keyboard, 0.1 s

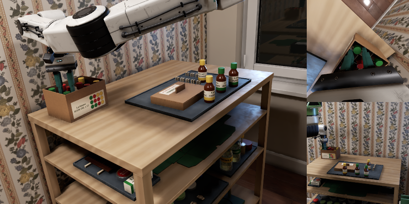R -321 304 906, 0 100 0, -99 0 -14, 28. Base. Camera 412, -3 38 92, 100 8 0

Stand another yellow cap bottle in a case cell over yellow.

> d11 r18 w6 e1
